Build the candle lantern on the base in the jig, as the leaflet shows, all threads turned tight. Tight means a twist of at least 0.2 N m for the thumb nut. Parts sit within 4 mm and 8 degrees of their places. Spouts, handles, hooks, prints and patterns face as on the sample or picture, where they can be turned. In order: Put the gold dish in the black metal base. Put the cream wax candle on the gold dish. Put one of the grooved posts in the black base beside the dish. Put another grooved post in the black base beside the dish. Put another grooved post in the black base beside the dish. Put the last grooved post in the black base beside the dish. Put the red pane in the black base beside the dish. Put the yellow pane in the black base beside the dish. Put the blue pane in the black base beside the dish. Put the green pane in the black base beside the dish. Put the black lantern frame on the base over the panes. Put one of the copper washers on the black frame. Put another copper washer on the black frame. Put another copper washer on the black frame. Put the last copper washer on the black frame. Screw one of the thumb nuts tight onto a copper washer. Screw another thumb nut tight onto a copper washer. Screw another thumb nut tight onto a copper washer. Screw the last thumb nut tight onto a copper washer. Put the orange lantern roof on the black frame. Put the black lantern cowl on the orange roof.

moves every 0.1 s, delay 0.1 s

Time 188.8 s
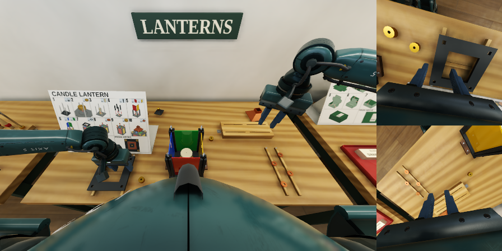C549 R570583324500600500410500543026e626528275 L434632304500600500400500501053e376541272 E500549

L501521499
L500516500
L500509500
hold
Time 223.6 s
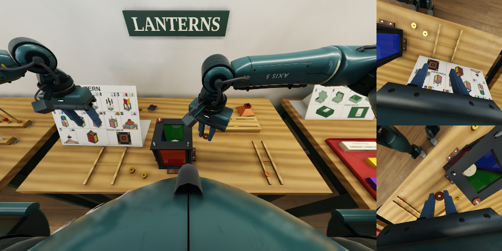C549 R514588315500600500413500550022e591526306 L417583324499600498400499499052e373530264 E500549

R472507501
R487506501
hold
hold
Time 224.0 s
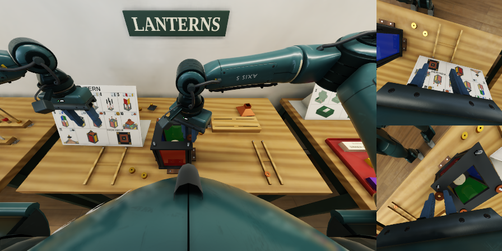C549 R504590315500600500414500550022e578526311 L417583324499600498400499499052e373530264 E500549

hold
R500500499
R499501498
R498502496
R498503495
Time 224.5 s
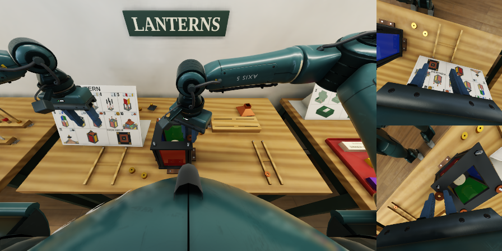C549 R504590315500600500414500550022e578526311 L417583324499600498400499499052e373530264 E500549

R498502495
R498502496
R498503496
R498504497
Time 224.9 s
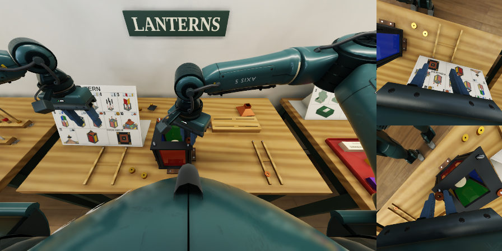C549 R503591313500600500414500550022e577526311 L417583324499600498400499499052e373530264 E500549

R499504499
R500505500
R500505500
R500505500
